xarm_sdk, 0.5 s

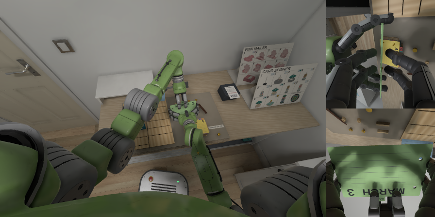R 503 -76 193, 85 12 -52, -23 96 -15, 126, tips 18 -81 142, 18 81 141, -18 81 141, -18 -81 141. L 507 -62 229, -47 -24 -85, 86 12 -50, 14, tips 18 16 146, 18 -15 147, -18 -14 146, -18 15 146. Base. Camera 101 6 857, 51 5 -86, 10 -99 0
right.set_servo_cartesian([502.6, -75.8, 192.8, -164.0, 57.4, -153.0])
right.set_gripper_position(850)
right.move_thumb(18.5, -80.6, 141.7)
right.move_index(18.4, 81.2, 141.1)
right.move_middle(-18.4, 81.5, 140.9)
right.move_ring(-18.4, -81.0, 141.1)
left.set_servo_cartesian([507.1, -61.6, 228.7, -149.4, 8.8, 103.1])
left.set_gripper_position(96)
left.move_thumb(18.4, 15.6, 146.3)
left.move_index(18.4, -14.7, 146.6)
left.move_middle(-18.4, -14.4, 146.4)
left.move_ring(-18.4, 15.4, 146.2)
base.move(0.0, 0.0, 0.0)

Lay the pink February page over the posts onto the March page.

right.set_servo_cartesian([498.1, -78.5, 184.2, -163.8, 57.1, -152.8])
right.move_thumb(18.5, -60.3, 148.4)
right.move_index(18.4, 46.4, 150.4)
right.move_middle(-18.4, 46.7, 150.3)
right.move_ring(-18.4, -44.4, 150.6)
left.set_servo_cartesian([518.0, -51.1, 250.9, -150.2, 8.6, 103.0])
left.set_gripper_position(110)
left.move_thumb(18.4, 16.2, 146.8)
left.move_index(18.4, -15.9, 146.7)
left.move_middle(-18.4, -15.7, 146.4)
left.move_ring(-18.4, 15.8, 146.2)
base.move(0.1, 0.2, 0.0)
